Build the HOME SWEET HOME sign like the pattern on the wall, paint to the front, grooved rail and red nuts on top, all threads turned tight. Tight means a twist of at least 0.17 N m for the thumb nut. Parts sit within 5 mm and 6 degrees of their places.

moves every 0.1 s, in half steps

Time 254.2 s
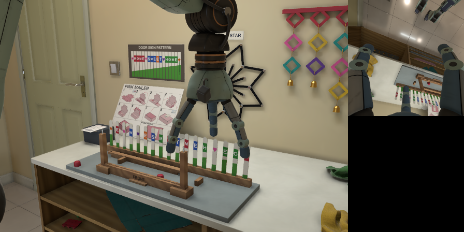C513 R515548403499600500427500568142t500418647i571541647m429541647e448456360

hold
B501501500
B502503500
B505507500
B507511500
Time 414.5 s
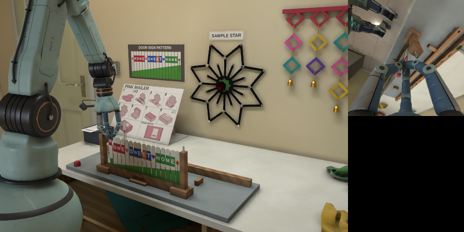C513 R437584535507599493557501582000t500492646i506504645m494503645e416457484

R500512498502498500500
R498510498
R499510496504500499500
R502510498
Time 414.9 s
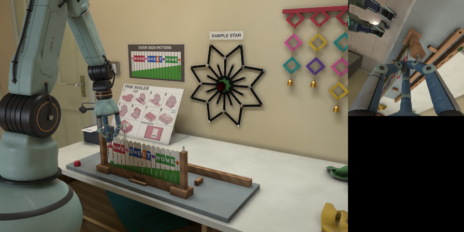C513 R437587534508600495556500583000t500492646i506504645m494503645e417457485

R504510497502500502500
R504512497503500504500
R504510497i483483485m518483483
R502504498500500502500
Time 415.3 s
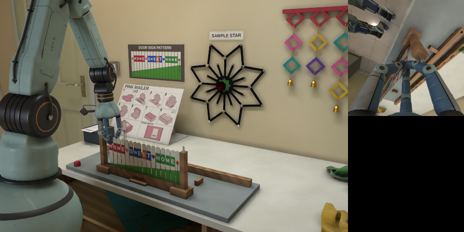C513 R438589534506600497556499583000t500492646i506504645m494503645e418458486

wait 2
Rt500517490i486489490m515488489
Rt500506497i496495497m505495497
Rt500499500i501500500m499500500
Rt500497500i503501500m497501500
Rt500495500i504502500m496502500
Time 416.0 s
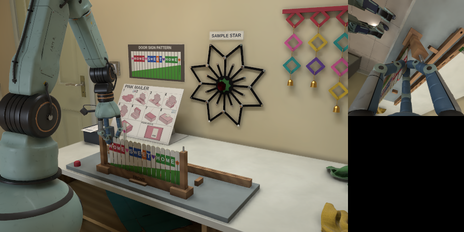C513 R438589534506600497556499583003t500489646i508505646m493505646e418458486

Rt500493500i507503500m493504500
Ri508504501m491504501
Rt500497500i508504501m494503501
R500496502i507503501m498501500
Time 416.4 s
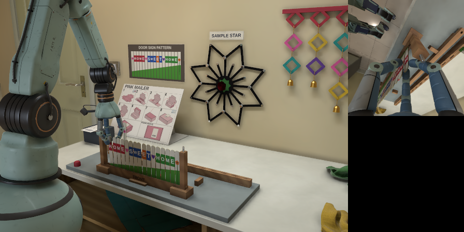C513 R438589534506600497556500583018t500483646i514509646m485509646e418458486

R502480502i505502501m500500501
R504462501i502500501
R502444502505500507500i498499500
R502436508509500515500i497498500
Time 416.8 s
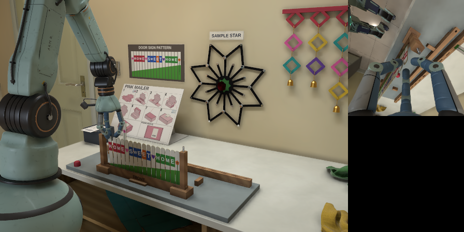C513 R438581534504600498556499583021t500483646i518510647m485509647e416455479

R508446539512502518500
R512466575512502518500i498499500m500500499
R516486595510500518500
R517498597512500518500
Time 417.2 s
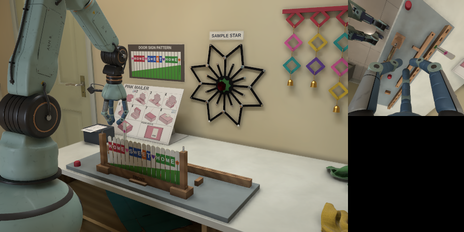C513 R440573548490599506557500582018t500483646i515508647m485509646e418457482

R517502597514500518500
R514502595514500518500
R515502597512500518500
R516508595512502518500
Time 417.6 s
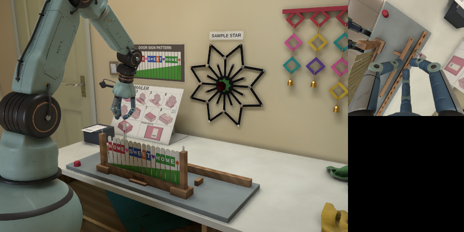C513 R442573569476596515556501583018t500483646i515508647m485509646e426464496

R514524583514502518500
R512540563514500518500
R507552535511500514500
R502554510508502509500
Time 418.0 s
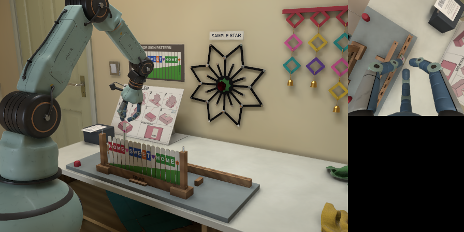C513 R444580583464591522556502583018t500483646i515508647m485509646e433473507

R502542498
R500528498
R500516498
hold
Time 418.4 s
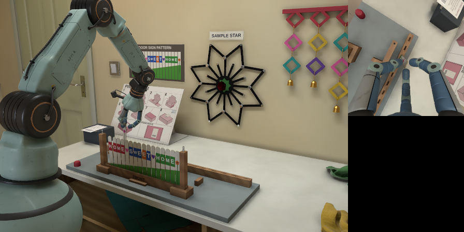C513 R444587583463590524557501582018t500483646i515508647m485509646e435476509

hold
hold
R496498501t500504500i496498500m504498500
R494498501500498502500
Rt500504500i496498500m504498500
